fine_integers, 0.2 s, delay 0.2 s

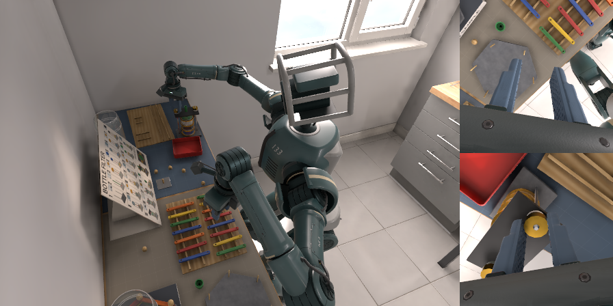R 528 -427 172, 0 1 -100, 93 -38 0, 24. L 303 287 340, 13 -11 -98, -65 -76 0, 32. Base. Camera 296 734 979, -2 -72 -69, -100 2 2
52826,-42722,17188,-26040,-17485,-109,2449,30262,28729,34022,28824,-10538,2504,3241,0,0,0

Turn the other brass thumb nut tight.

52882,-42628,16902,-31082,-4077,-34,39,30313,28686,34053,28829,-10539,2499,3241,-2,3,1
